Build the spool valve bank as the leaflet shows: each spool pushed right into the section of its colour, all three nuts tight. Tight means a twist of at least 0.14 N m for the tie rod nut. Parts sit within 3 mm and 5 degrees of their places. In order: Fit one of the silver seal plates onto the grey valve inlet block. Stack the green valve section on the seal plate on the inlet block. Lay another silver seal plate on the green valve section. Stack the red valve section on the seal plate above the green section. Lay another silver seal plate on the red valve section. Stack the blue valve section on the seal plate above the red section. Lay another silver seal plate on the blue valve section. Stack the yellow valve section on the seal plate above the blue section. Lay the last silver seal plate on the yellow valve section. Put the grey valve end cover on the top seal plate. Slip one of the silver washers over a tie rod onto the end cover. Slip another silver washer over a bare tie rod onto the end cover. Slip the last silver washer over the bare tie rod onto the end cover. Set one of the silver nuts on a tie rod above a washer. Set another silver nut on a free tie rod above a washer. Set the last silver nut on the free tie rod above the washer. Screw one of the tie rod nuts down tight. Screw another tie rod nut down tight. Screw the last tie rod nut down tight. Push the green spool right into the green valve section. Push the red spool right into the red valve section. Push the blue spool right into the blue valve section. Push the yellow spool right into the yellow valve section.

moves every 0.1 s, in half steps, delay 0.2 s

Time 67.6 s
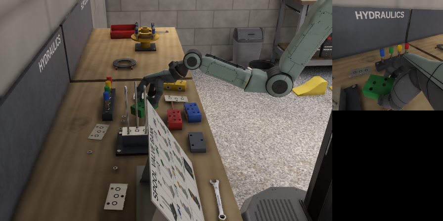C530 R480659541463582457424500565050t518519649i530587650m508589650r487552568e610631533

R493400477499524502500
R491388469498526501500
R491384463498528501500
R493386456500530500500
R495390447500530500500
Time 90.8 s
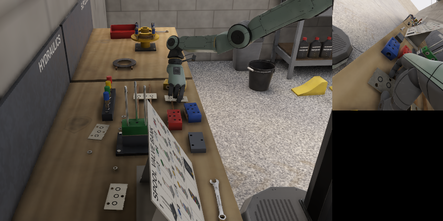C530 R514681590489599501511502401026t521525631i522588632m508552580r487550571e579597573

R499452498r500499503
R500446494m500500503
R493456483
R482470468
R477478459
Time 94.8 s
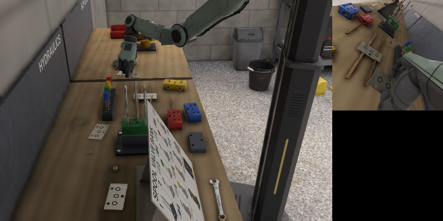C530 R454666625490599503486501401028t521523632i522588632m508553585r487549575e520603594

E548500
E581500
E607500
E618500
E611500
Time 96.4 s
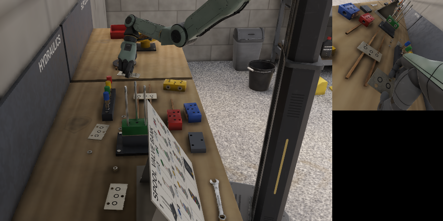C530 R454666625490599503485501401028t521523632i522588632m508553585r487549575e520603594

R442492486498550498500
R431492480500556498500
R426496473500558500500
R423500466498558500500
R424502462498560500500
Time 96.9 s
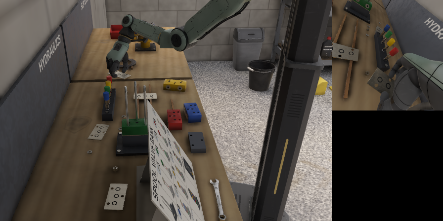C530 R442664623494600506449502414028t521523632i522588632m508553585r487549575e520606590

R429506459500560500500
R431508456500560500500
R436512452500560502500
R441516449500558502500
R449522447500556500500
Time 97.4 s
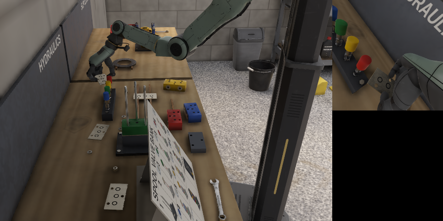C530 R420666611501600506408503460028t521523632i522588632m508553585r487549575e518612579

R455522448500556500500
R463526450500554502500
R471526451500552502500
R478528457500548500500
R484526466500542500500
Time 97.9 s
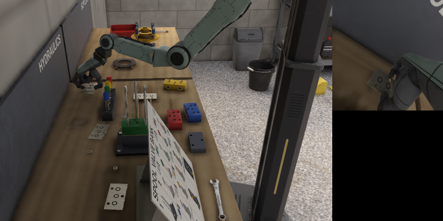C530 R408673597503600503401503513028t521523632i522588632m508553585r487549575e517616565

R492524480500532500500
R498528491500518500500
R500524498502508500500
R500518500
R500510498
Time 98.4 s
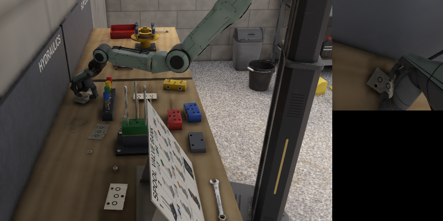C530 R405681590505600501409504541028t521523632i522588632m508553585r487549575e515617558

hold
R500502500
R500502500
hold
Rt498502501i500500501m500500501r500500501
Rt499499503i499503505m500500502r500500503
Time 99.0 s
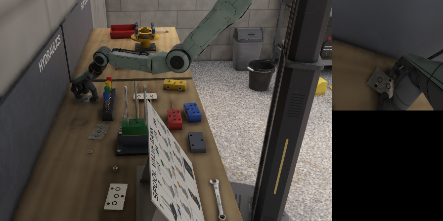C530 R405682590504600502409503542028t521523632i522588632m508553585r487549575e515617557

Rt498495506i498507508m500500504r500500504
Rt500495505i499505506
Rt501494504i498511507r500500502
Rt501495503i498512506
R502514500498500498500t500495502i497513505
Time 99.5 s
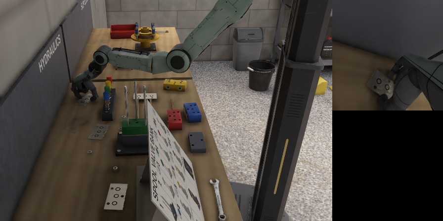C530 R405681590503600502409502542032t520520638i521588637m508553589r487549579e515617557

Rt498497500i497514504
R502510502t497498500i498515503
R502492502t499500500i498516503
R500478502496500497500t501501500
R499466504494500501500i500502500
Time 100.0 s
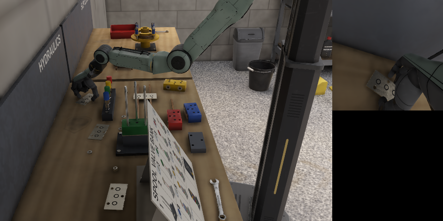C530 R405679590503600502409502542041t518515640i519598642m508553589r487549580e515617557

R504466511486502507500t501501500i501493498
R508480520475502513500i501491498
R513494529466502518500
R517500538457502522500
R521500539454502523500
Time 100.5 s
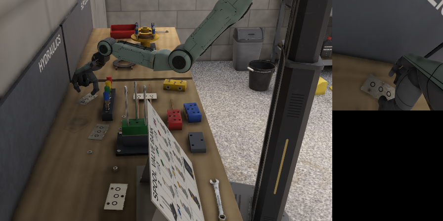C530 R406673592496599487409502542040t520516640i519598641m508553589r487549580e518618560

R522498533459502522500
R518500522465502520500
R508506510475500513500
R502510500486500507500
hold
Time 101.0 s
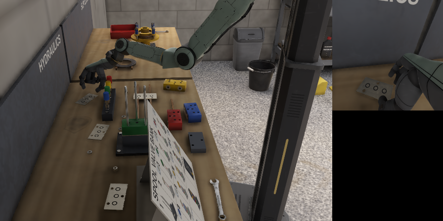C530 R410672599479587455410500543039t520516640i519597641m508553589r487549580e524619571

hold
hold
hold
R494516489t501503495i501497495
R490528480498498500500t500505499i501494499r500500499
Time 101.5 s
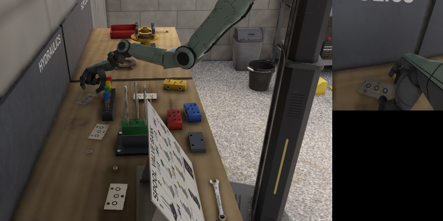C530 R410673599476583450410500543039t520516640i519597641m508553589r487549580e525619572

R493522482t500500499i500499499r500499500
R497508493t500502500i500498500r500500499
R496516491t500508498i501492497m500500497r500500497
R493526484t500500499i500501500m500500501r500500501
R495524487t500503499i500498499m500500499r500500499
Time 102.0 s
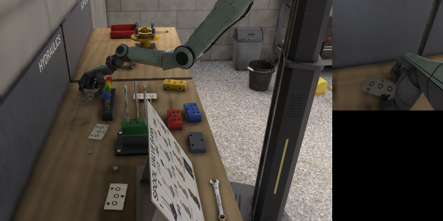C530 R409678595477583449409501542033t520520637i520592638m508553589r487548579e524619571

R499518494t500495498i499506499m500500502r500500502
R501518496
Ri499507501
Rt500497500i499508502
Rt499498500i498509502
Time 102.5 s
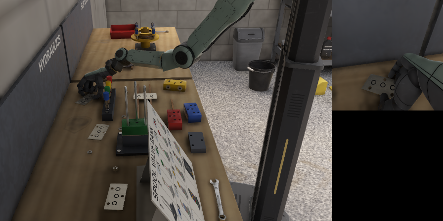C530 R407681593476582449409499542031t521521634i522588634m508553590r487548580e522618571

Rt498498500
Rt497498501i499504501
Rt500502496i500500497
Rt501505495i501495495
Ri501494496
Rt501504498i501494498
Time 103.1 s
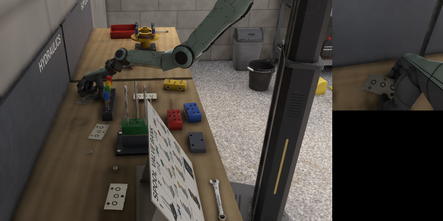C530 R407681593476582449409500542034t521520633i521594635m508553590r487548580e522618571

R502502498t500502501m500500499
Rt500512499i502487496m500500497r500500497
R500502500500500500500t501521496i504479492m500499496r500500496
Rt501525494i504476491m500500496
Rt501525492i504476490m500500496r500500496
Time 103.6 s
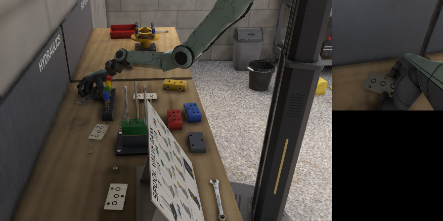C530 R408682593476583449409500542030t522523631i522590631m508553589r487548579e522618571

R500504498m500500496
Rm500500496r500500497
Rm500500496r500501497
R500502498
R500496498m500500497r500501497
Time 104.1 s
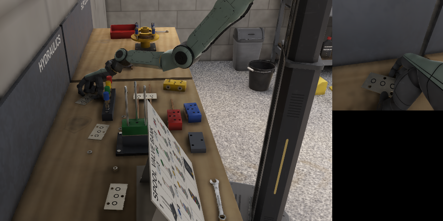C530 R408682593477583449409500542029t523523631i523590631m508553582r487548573e522618571

R500486498m500501497r500501497
R500470500
R500454500
R499438496m500501499r500502499
R496430489
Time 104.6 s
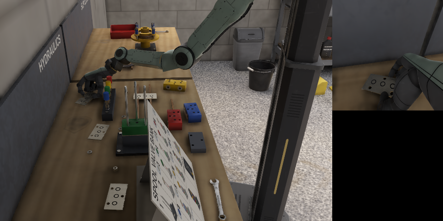C530 R408679593477583449409500542030t522523632i523590631m508553577r487550569e523619570

R489428471
R485428452
R482426435
R482422429
R485426432
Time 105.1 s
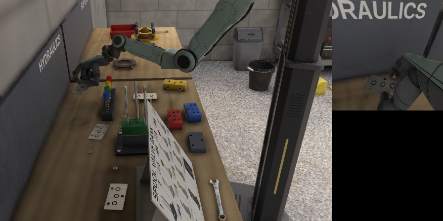C530 R406661587476583449409500542030t522523632i523590631m508554576r487552568e524621567

R488432440
R491448455
R492462470
R495480485
R499492496
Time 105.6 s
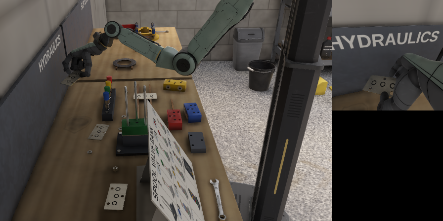C530 R402642570476583449410500543030t522523632i523590631m508554576r487552568e522621560

hold
hold
hold
B495500500
B486500500
B476500500
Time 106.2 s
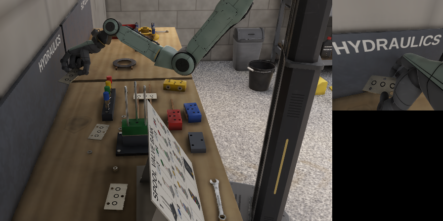C530 R401640568476583449409500542030t522523632i523590631m508554576r487552568e521621560

B467500500
B459500500
Rt502526491i503477491 B453500501
B448500501
B444500500
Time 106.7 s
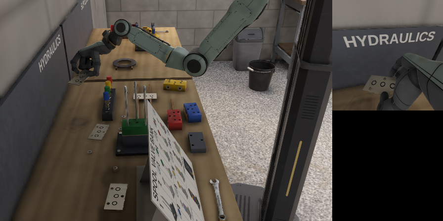C530 R415640564477583449409500542030t522523632i523590631m508554576r487552568e535621556

B442500500
B441500500
B443500500
B446500500
B450500500
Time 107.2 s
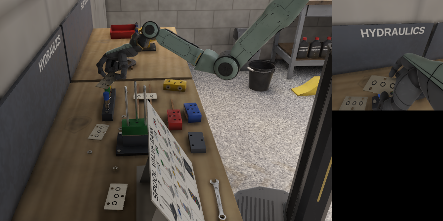C530 R446639556476583449409500542030t522523632i522590631m508554576r487552568e565621549

B455500500
B463500500
B472500501
B481500501
R496504501 B490500500
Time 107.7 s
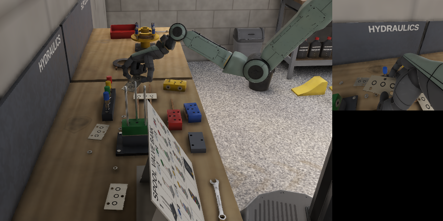C530 R472639550476583449409500542030t522523632i522590631m508554576r487552568e591621542

hold
hold
hold
hold
hold
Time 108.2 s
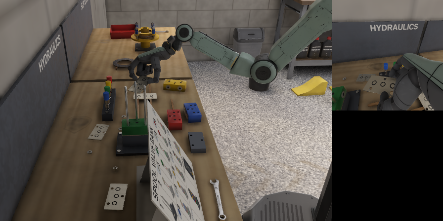C530 R476640549476583449409500542030t522523632i522590631m508554576r487552568e596621541

R500484490498512502500
R499468477496524501500
R499448457496534501500
R500432439493542503500
R499424422493546505500
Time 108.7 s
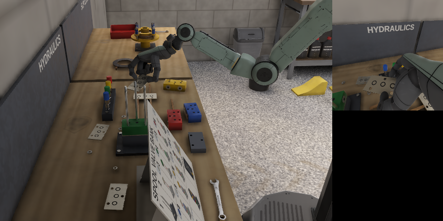C530 R476636546471582450413500550030t522523632i522590631m508554576r487552568e597622538

R501428413493548505500
R503438407493548505500
R506448401495550505500
R508462400494550507500
R511476398496550507500t501525490
